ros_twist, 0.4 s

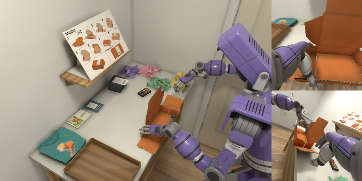R 487 -236 901, 16 39 -91, 39 82 42, 52, tips 15 13 125, 21 80 125, 4 80 125, -13 81 121. L 483 121 833, 10 -57 -81, -93 -35 12, 96, tips -9 25 112, 22 -135 106, 4 -153 102, -17 -146 97. Base. Camera 143 932 1875, 41 -65 -64, -85 -53 1

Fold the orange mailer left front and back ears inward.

right_twist: {linear: {x: 0.012, y: -0.035, z: -0.075}, angular: {x: 0.31, y: -0.16, z: 0.36}}
right_gripper: {position: 0.052}
right_thumb: {thumb_x: 0.000, thumb_y: 0.000, thumb_z: 0.000}
right_index: {index_x: 0.000, index_y: 0.000, index_z: 0.000}
right_middle: {middle_x: 0.000, middle_y: 0.000, middle_z: 0.000}
right_ring: {ring_x: 0.000, ring_y: 0.000, ring_z: 0.000}
left_twist: {linear: {x: 0.000, y: 0.000, z: 0.000}, angular: {x: 0.00, y: 0.00, z: 0.00}}
left_gripper: {position: 0.096}
left_thumb: {thumb_x: 0.000, thumb_y: 0.000, thumb_z: 0.000}
left_index: {index_x: 0.000, index_y: 0.000, index_z: 0.000}
left_middle: {middle_x: 0.000, middle_y: 0.000, middle_z: 0.000}
left_ring: {ring_x: 0.000, ring_y: 0.000, ring_z: 0.000}
cmd_vel: {linear: {x: 0.000, y: 0.000}, angular: {z: 0.000}}
